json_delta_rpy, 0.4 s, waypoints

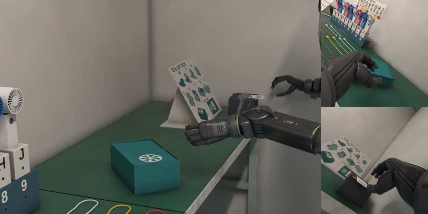R 271 -643 910, 83 -6 -56, 55 -4 83, 28, tips 12 19 105, 18 60 106, 3 60 105, -10 60 102, -23 62 92. L 458 147 955, 72 -62 -31, -66 -75 0, 26, tips 13 -20 104, 18 -59 105, 4 -58 105, -11 -59 102, -23 -61 91. Base. Camera 166 1533 1369, 26 -93 -24, -96 -27 -1

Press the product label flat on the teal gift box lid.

{"right": {"position": {"x": 44.6, "y": -4.7, "z": -32.3}, "rotation": {"roll": 0.0, "pitch": 0.0, "yaw": -0.1}, "thumb": {"thumb_x": -0.1, "thumb_y": -0.2, "thumb_z": 0.0}, "index": {"index_x": 0.0, "index_y": 0.2, "index_z": 0.0}, "middle": {"middle_x": 0.9, "middle_y": -0.2, "middle_z": -0.3}, "little": {"little_x": 0.0, "little_y": 0.3, "little_z": -0.2}}, "left": {"position": {"x": 0.5, "y": 0.4, "z": -0.3}, "rotation": {"roll": -0.1, "pitch": 0.1, "yaw": 0.2}, "grip": 0.34, "thumb": {"thumb_x": 0.1, "thumb_y": 0.2, "thumb_z": 0.4}, "index": {"index_x": 0.0, "index_y": -0.7, "index_z": -0.2}, "middle": {"middle_x": 0.0, "middle_y": -0.1, "middle_z": 0.0}, "ring": {"ring_x": 0.0, "ring_y": -0.2, "ring_z": 0.0}, "little": {"little_x": -0.1, "little_y": -0.7, "little_z": -0.1}}, "base": {"forward": -0.2, "left": 0.4, "turn_left": -0.1}}
